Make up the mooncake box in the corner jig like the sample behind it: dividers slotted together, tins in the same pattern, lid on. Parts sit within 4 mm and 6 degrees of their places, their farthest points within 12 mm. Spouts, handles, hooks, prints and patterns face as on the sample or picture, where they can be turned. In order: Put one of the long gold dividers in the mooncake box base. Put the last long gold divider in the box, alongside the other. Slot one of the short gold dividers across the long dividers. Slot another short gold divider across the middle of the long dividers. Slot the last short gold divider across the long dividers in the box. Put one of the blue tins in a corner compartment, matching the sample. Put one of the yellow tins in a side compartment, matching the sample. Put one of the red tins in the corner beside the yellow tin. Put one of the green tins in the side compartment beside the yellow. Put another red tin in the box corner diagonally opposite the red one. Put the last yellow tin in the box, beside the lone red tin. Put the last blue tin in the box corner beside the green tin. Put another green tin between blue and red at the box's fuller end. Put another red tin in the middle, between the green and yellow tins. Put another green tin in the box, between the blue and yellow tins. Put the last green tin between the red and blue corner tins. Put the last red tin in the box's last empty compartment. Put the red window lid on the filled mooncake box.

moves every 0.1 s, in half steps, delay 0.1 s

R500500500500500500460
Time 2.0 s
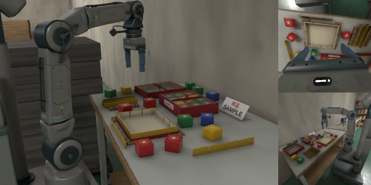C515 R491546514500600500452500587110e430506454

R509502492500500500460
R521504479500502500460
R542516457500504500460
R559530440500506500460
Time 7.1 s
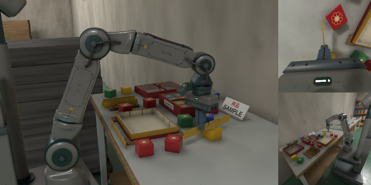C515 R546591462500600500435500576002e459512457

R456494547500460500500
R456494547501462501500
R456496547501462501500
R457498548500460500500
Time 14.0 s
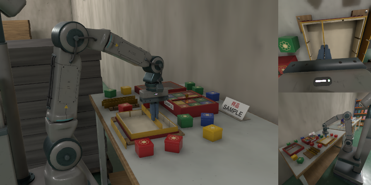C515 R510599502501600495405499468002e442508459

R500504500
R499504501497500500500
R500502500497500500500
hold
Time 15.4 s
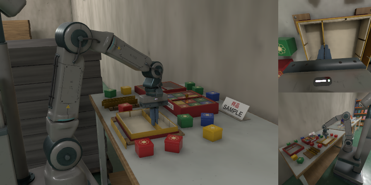C515 R510604502502600493405499468002e444508460

R500504500500500500511
hold
hold
hold
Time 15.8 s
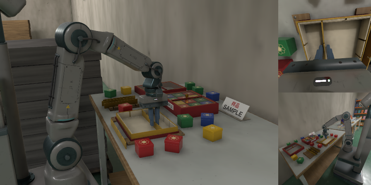C515 R510605502502600493405499468013e444508460

R500496500
R500478500
R497460497
R487454488
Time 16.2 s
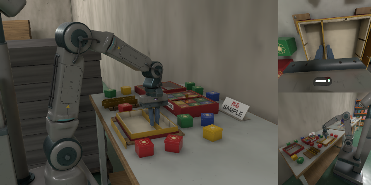C515 R510602502502600493405499468013e442508459

R473458476503500500500
R448470453
R426478435504500502500
R412488425504500502500
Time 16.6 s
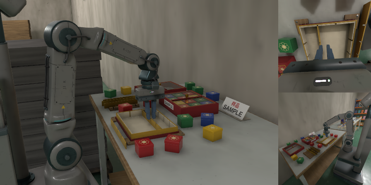C515 R502595496502600495405500468013e429506452

R411496424505500503500
R412504425505500503500
R419508430504500502500
R437512447503500500500
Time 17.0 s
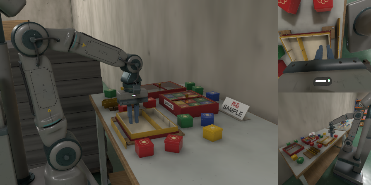C515 R484594481501600499405500468013e408509440

R458514465501500501500
R480510483
R495504494
hold
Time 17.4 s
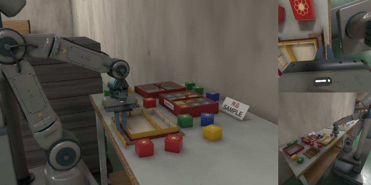C515 R476597474500600500405500468013e401511437

hold
hold
R494510514
R490520525
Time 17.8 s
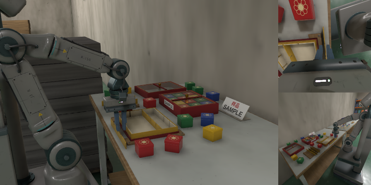C515 R476597474500600500405500468013e402511437

R492536524
R498542510
R500534503
R500518500
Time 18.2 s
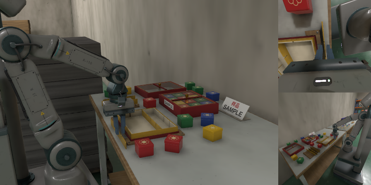C515 R475604478500600500405500468013e405510438

hold
hold
hold
R500500500500500500487
hold
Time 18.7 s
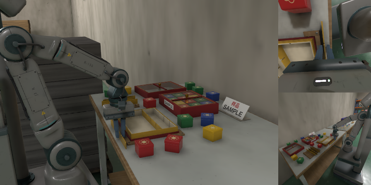C515 R475605478500600500405500468013e405509439

hold
hold
R500490500
R500474500
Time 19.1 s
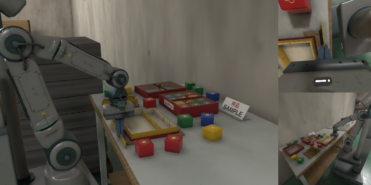C515 R475605478500600500405500468002e405510438

R509458508
R521450521
R540450542
R556460560
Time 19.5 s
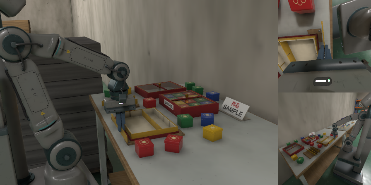C515 R478597481500600500405500468002e407509440

R565474570
R565488570
R555498558
R540510542
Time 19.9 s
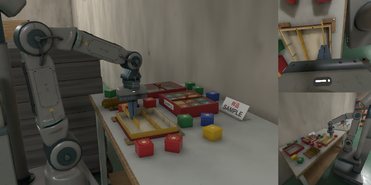C515 R491592494500600499405499468002e423506448

R521514524
R509512510
R501508501
hold
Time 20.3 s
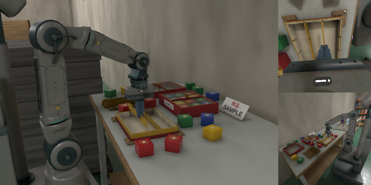C515 R495594499500600500405500468002e427506451

hold
hold
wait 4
R502508496500502500500
R502516490
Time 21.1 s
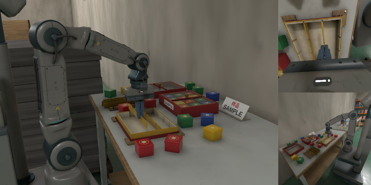C515 R495595499500600500405500468002e427506451

R501518492
R500512497
R503506500
R505504503
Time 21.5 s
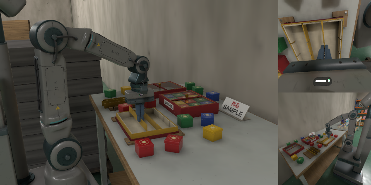C515 R495597497500600500405500469002e428506451

R508504503
R508504503
R503504500
R499506499
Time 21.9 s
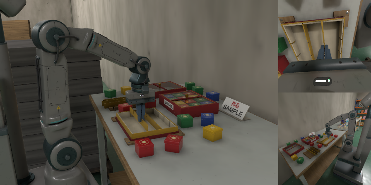C515 R496598498499600499405499469002e429506452

R496506498
hold
hold
hold
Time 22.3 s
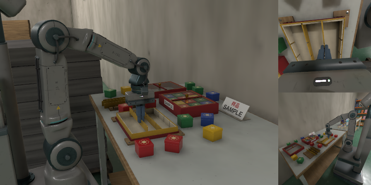C515 R495599498500600500405500469002e428506451

R500512500
R500524500
R500530500
R500528500
R500518500
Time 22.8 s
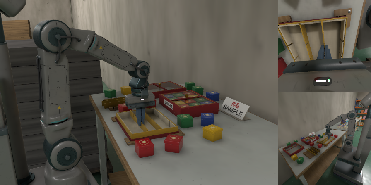C515 R495603498500600500405500469002e430506453

hold
hold
R500504500500500500511
hold
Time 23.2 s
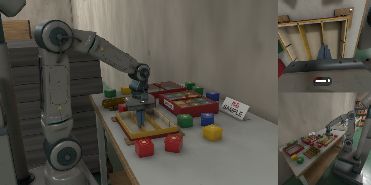C515 R495605498500600500405500469010e431506453

hold
R500500500
R500490500
R500470500
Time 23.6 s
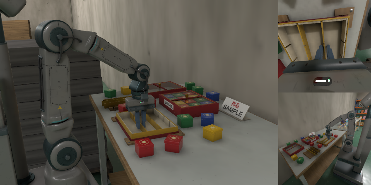C515 R495605498500600500405500469013e430506453

R498458507500502500500
R495460518500508500500
R485470537501518501500
R475478559501530501500
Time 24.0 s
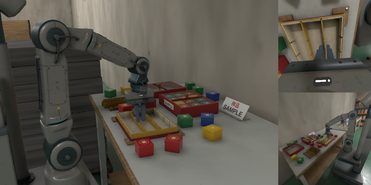C515 R494597501500600500403500475013e428506452

R470484578500536500500
R467490586500538500500
R465492587500540500500
R467494586501542501500
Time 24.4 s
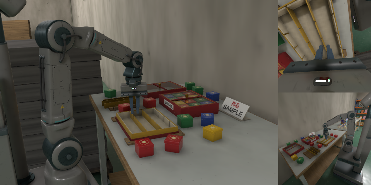C515 R487594518500600500400500501013e432506456

R467496586501542501500
R467496586501540501500
R465496587500540500500
R467496586500540500500
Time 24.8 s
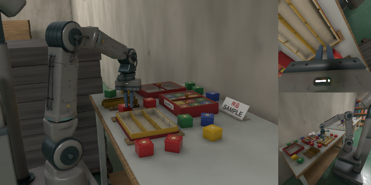C515 R481593536500600500404500529013e438508463

R467498586500542500500
R468498585503542500500
R467500586503540500500
R467498586501540501500
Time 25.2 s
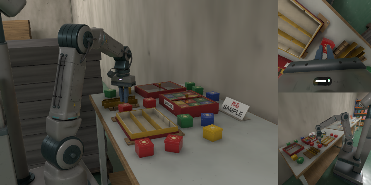C515 R474593553500600500417500556013e444511474

R467500586500540500500
R467502586500542500500
R465502584500542500500
R467502586501540501500
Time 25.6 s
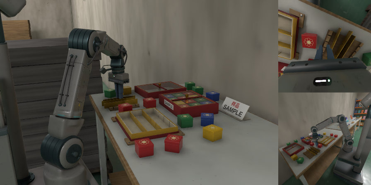C515 R467593571500600499436501577013e448516487

R467504583501540501500
R470506580501538499500
R473508569501532499500
R480508550500524500500
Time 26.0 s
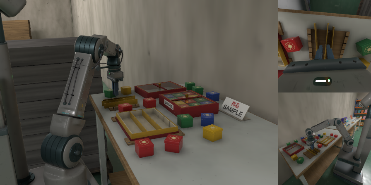C515 R461594587500600500458501591013e447524501

R488506529501514501500
R495504512
hold
hold
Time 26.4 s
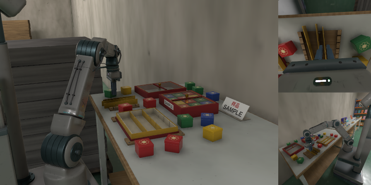C515 R460595591500600500464500593013e447526505

hold
hold
R514508504
R525520507
R525536507
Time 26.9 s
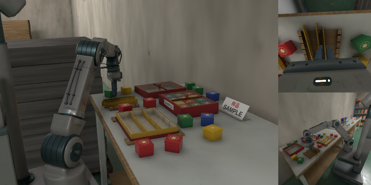C515 R462597592500600500464500593013e448527505

R510544502
R500534500
R500518500
hold
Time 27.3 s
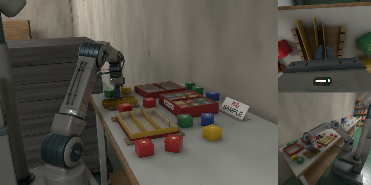C515 R463604592500600500464500593013e449528507

R500502500
R500500500500500500487
hold
hold
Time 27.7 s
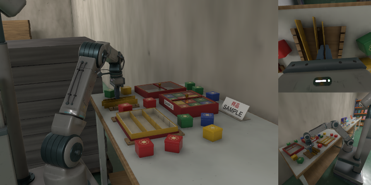C515 R463604592500600500464500593002e449528507

hold
R500496500
R500480500
R500462497
R502452490
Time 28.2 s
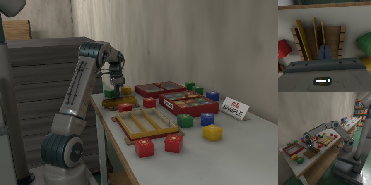C515 R464601592500600500464500593002e449528506

R507454481
R520464456500502500500
R533476428
R544484405500502500500
